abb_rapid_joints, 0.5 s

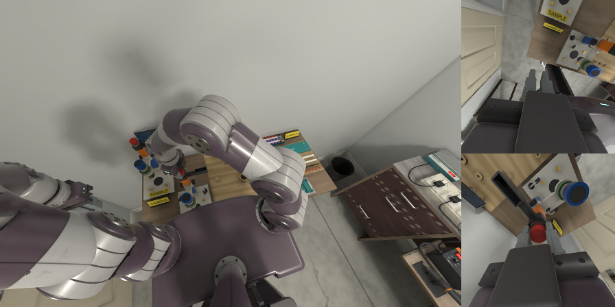R joints -48 22 28 88 0 42 165, 335 117 308, 0 -1 -100, -90 43 0, 32. L joints 47 0 0 135 0 45 -39, 232 371 416, 0 0 -100, 14 -99 0, 13. Torso joints 915. Base. Camera 8 -19 926, 50 -14 -86, -27 -96 0
T_ROB_R: MoveAbsJ [-48.4,22.2,28.1,87.8,-0.5,42.1,164.5], vmax, fine, tool0;
T_ROB_R: g_MoveTo 32.1;
T_ROB_L: MoveAbsJ [47.2,-0.2,-0.3,135.4,0.4,45.0,-39.4], vmax, fine, tool0;
T_ROB_L: g_MoveTo 12.7;
Set_torso [915.4];
Set_base [0.0,0.0,0.0];

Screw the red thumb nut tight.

T_ROB_R: MoveAbsJ [-48.5,22.2,28.1,87.7,-0.4,42.3,164.2], vmax, fine, tool0;
T_ROB_R: g_MoveTo 47.1;
T_ROB_L: MoveAbsJ [47.3,-0.2,-0.3,135.4,0.4,45.0,-39.5], vmax, fine, tool0;
Set_base [-0.1,0.0,0.0];
